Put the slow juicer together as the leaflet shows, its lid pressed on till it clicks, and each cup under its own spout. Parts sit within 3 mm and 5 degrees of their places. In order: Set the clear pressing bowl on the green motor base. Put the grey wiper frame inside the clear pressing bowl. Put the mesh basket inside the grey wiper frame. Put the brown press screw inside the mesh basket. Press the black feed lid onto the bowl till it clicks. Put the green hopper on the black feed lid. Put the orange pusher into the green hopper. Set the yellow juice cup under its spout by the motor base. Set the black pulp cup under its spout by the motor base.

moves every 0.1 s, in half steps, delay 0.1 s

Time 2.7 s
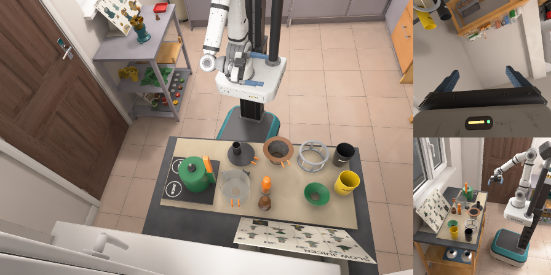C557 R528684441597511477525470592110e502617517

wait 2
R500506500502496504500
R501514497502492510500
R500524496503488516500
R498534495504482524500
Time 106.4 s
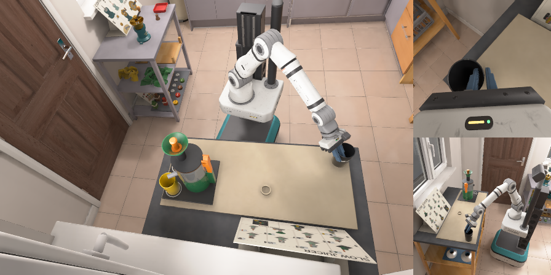C557 R605765379539580454419506441011e533678474

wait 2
R500496500
R500480500
R500460500
R498444501
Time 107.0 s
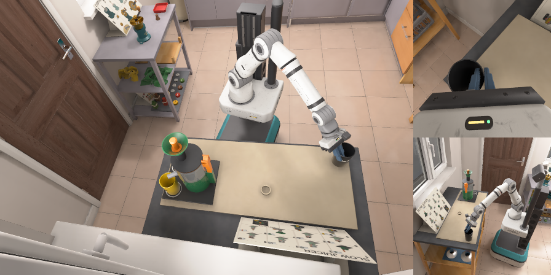C557 R605764379539580454419506441009e533678474

R500440500
R500460500
hold
R500500500
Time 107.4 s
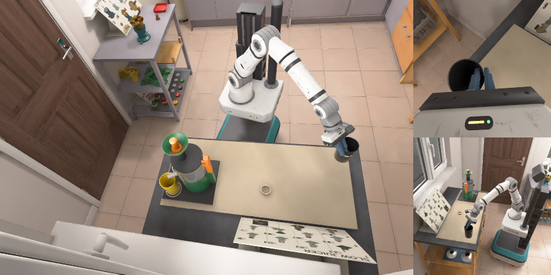C557 R605753379539580454419506441009e531676477

hold
hold
R472490506500504500500
R439480511500510500500
R411476517499516498500
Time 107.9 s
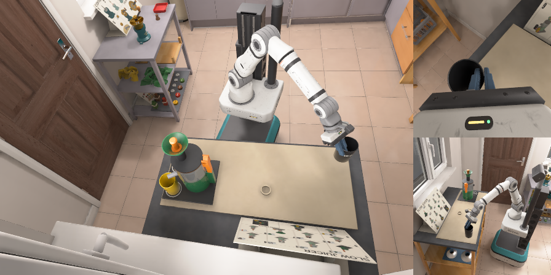C557 R603752379539580454419506442009e530675478

R397486519502518499500
R392490522503520501500
R390492523501520502500
R389494521501520502500
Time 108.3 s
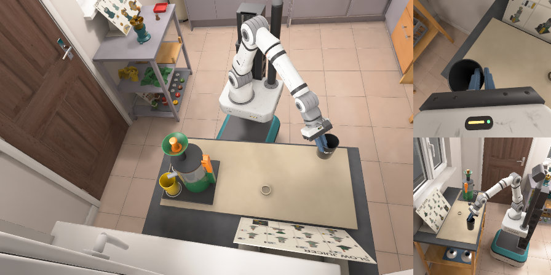C557 R581749383533580450412507453009e519669488

R388496519500520500500
R389498521500518500500
R390498523501518502500
R389498521501520502500
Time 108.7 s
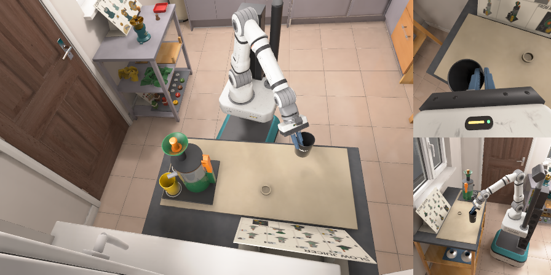C557 R557748388526580445406507466009e510665499

R388498519501520502500
R386498520501520502500
R387500522501520502500
R388500519501520502500
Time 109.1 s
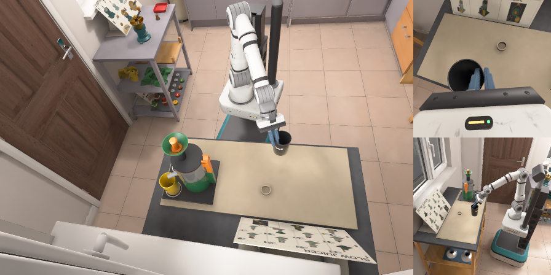C557 R533748392517580443402507480009e505663509

R388500519501520502500
R386502520500520500500
R386502520500520500500
R387500517501520502500
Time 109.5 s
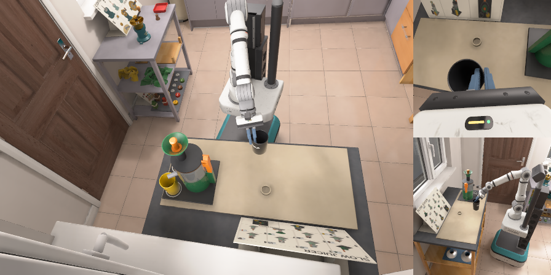C557 R508748396509580441400507495009e503663516

R387502517503520501500
R385504518503520501500
R385504518501520502500
R387504517501520502500
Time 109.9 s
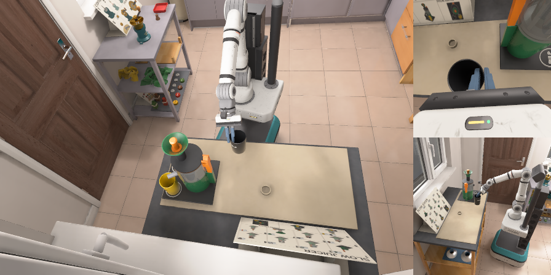C557 R484748400500581441401507509009e503663517

R387504517500520500500
R385506516500520500500
R385506516501518502500
R386506513501518502500
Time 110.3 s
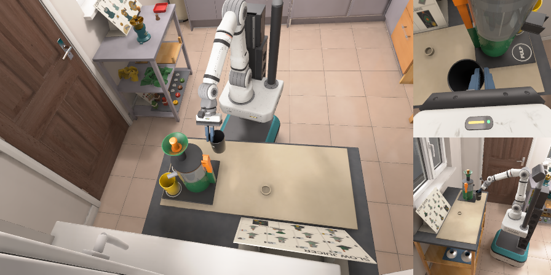C557 R459749404492581442403507523009e501663514

R386506513501520502500
R386508513501520502500
R387508511500520500500
R385510507500520500500
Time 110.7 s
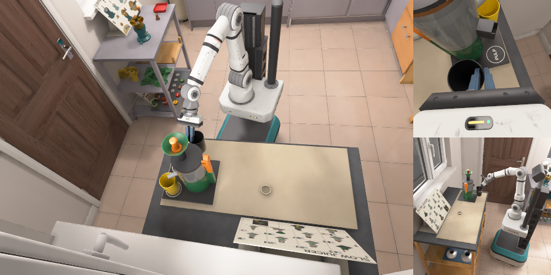C557 R435751407483581444407506537009e494664507

R384512505501520502500
R386514500501520502500
R393518490500520500500
R424524472500516500500
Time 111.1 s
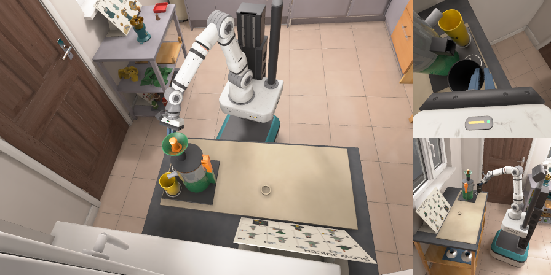C557 R410753408475581447413506550009e483666499

R464526457501514502500
R510522449501510502500
R539518450498508501500
R549514457
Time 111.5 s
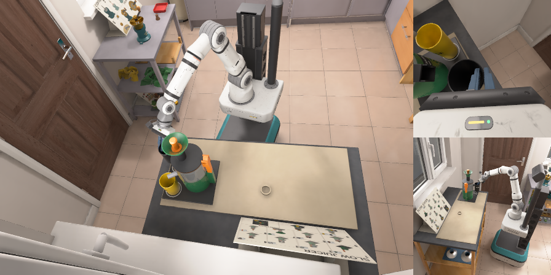C557 R401759400470582451419506559009e476670490

R541510464
R524506481
hold
R502498499
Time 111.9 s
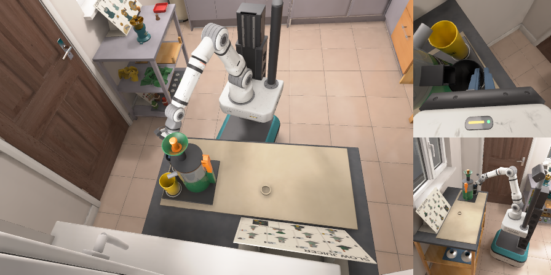C557 R410761393469581451420506560009e478671487

hold
hold
hold
hold
R498508501498500501500
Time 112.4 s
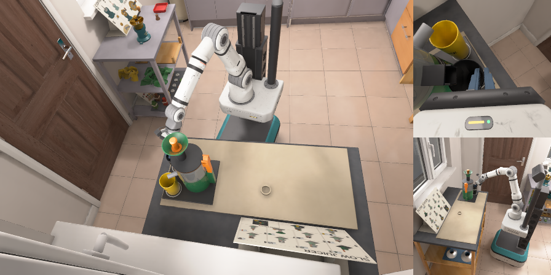C557 R410761393469581451420506560009e478671487

R498514501
R498512501498500501500
hold
hold
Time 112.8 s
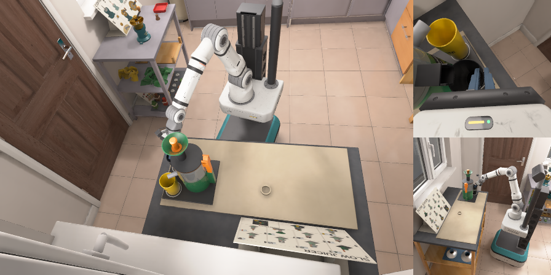C557 R410763393468580450420506560009e478671486

hold
R500500500500500500521
hold
hold
hold
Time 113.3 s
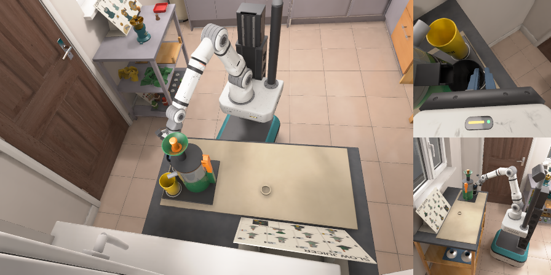C557 R410763393468580449420506560016e478671487

hold
hold
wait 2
R507478510
R513458518
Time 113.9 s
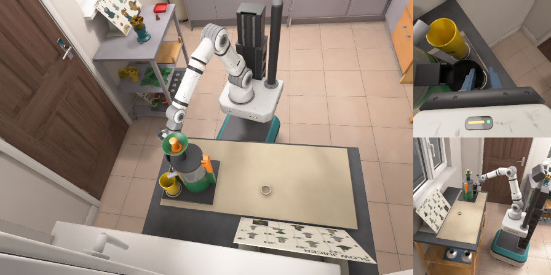C557 R410763393468580449420506560030e478671486

R515444524
R514442522
R516434526
R518428531
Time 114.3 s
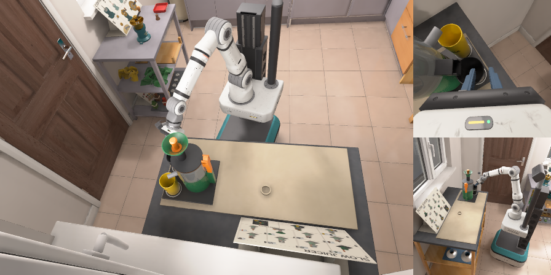C557 R413753397468580449420506560030e483668494

R517438528
R513456518
R506478508
hold
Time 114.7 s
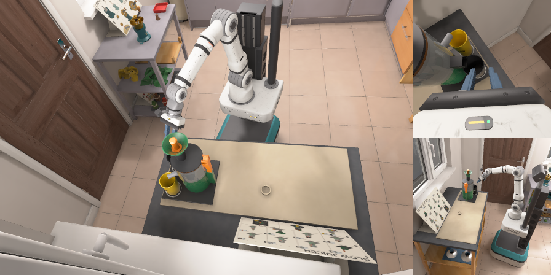C557 R416740403468580449420506560030e489665502

hold
hold
hold
hold
